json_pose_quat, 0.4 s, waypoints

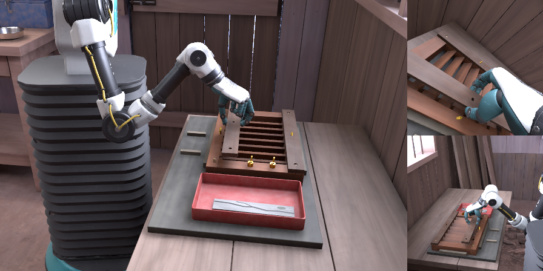R 442 -284 105, 4 -1 -100, 98 -21 4, 35, tips 14 16 124, 23 66 126, 7 66 125, -10 43 56, -22 42 51. Base. Camera 247 -1334 603, 9 88 -46, 100 -9 1
{"arm": {"position": [0.442, -0.284, 0.105], "rotation": [0.016, 0.779, 0.626, 0.012], "gripper": 0.035, "thumb": [0.014, 0.016, 0.124], "index": [0.023, 0.066, 0.126], "middle": [0.007, 0.066, 0.125], "ring": [-0.010, 0.043, 0.056], "little": [-0.022, 0.042, 0.051]}, "base": [0.000, 0.000, 0.000]}

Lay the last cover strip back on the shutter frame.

{"arm": {"position": [0.400, -0.275, 0.103], "rotation": [0.012, 0.779, 0.627, 0.010], "gripper": 0.020, "thumb": [0.016, 0.038, 0.120], "index": [0.022, 0.055, 0.123], "middle": [0.006, 0.057, 0.122], "ring": [-0.010, 0.044, 0.055]}}
